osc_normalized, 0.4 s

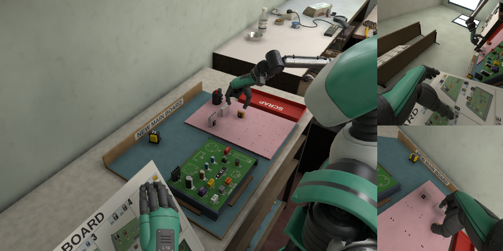R 527 -242 110, 3 2 -100, 98 21 4, 30, tips 15 16 124, 15 78 125, 6 44 74, -10 40 66, -22 39 60. L 396 362 220, 74 -33 -59, -27 65 -71, 96, tips 15 12 123, 21 -106 124, 4 -106 125, -13 -107 122, -28 -104 102. Base. Camera 106 604 765, 48 -61 -63, -80 -60 -3

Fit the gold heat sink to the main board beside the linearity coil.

[0.001, -0.202, -0.184, -0.006, -0.003, -0.254, 0.38, 0.000, 0.000, 0.000, 0.000, 0.000, 0.000, 0.000, 0.000, 0.000, 0.000, 0.000, 0.000, 0.000, 0.000, 0.000, 0.000, 0.000, 0.000, 0.000, 0.000, 0.000, -1.00, 0.000, 0.000, 0.000, 0.000, 0.000, 0.000, 0.000, 0.000, 0.000, 0.000, 0.000, 0.000, 0.000, 0.000, 0.000, 0.000, 0.000, 0.000]
